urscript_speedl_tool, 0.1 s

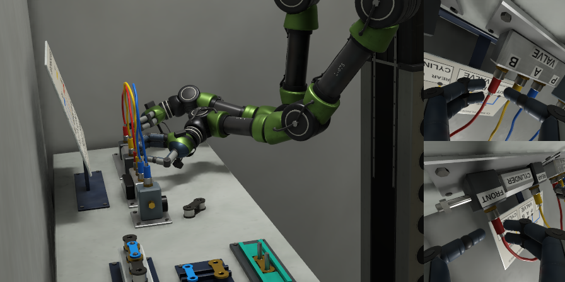R -290 556 2101, -66 15 -73, 67 -31 -67, 27, tips 0 -22 129, 12 22 131, -12 23 131. L -222 555 1821, -89 8 -45, 45 31 -84, 27, tips 0 23 130, 12 -21 130, -12 -22 130. Base. Camera 648, -2 28 96, 100 6 0

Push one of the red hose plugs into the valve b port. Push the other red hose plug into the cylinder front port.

speedl(in_tool([-0.040, 0.087, -0.166, 0.00, 0.00, 0.00]), a=5) # right
rq_move(204) # right
set_thumb([0.000, 0.010, 0.002]) # right
set_index([0.000, -0.013, 0.001]) # right
set_middle([0.000, 0.000, 0.000]) # right
speedl(in_tool([-0.088, 0.003, -0.171, 0.02, -0.04, 0.00]), a=5) # left
rq_move(202) # left
set_thumb([0.000, 0.000, 0.000]) # left
set_index([0.000, 0.000, 0.000]) # left
set_middle([0.000, 0.000, 0.000]) # left
set_base([0.000, 0.000, 0.00])
